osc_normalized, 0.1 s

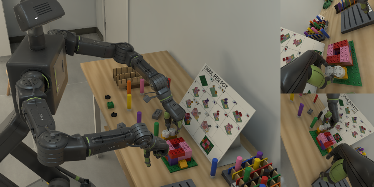R 506 -286 126, 1 -1 -100, 58 81 0, 27, tips 15 18 125, 15 76 125, 7 43 74, -10 40 66, -21 39 59. L 590 -47 87, 0 0 -100, -79 61 0, 14, tips 16 -27 124, 15 -67 125, 6 -45 63, -10 -43 56, -22 -42 50. Base. Camera 488 -1398 1143, -3 84 -54, 100 4 2

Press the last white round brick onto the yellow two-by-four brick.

[0.000, 0.000, 0.000, 0.000, 0.000, 0.000, 0.44, 0.000, 0.000, 0.000, 0.000, 0.000, 0.000, 0.000, 0.000, 0.000, 0.000, 0.000, 0.000, 0.000, 0.000, 0.000, -0.002, 0.001, -0.010, 0.000, 0.000, 0.000, 1.00, 0.000, 0.000, 0.000, 0.000, 0.000, 0.000, 0.000, 0.000, 0.000, 0.000, 0.000, 0.000, 0.000, 0.000, 0.000, 0.000, 0.000, 0.000]
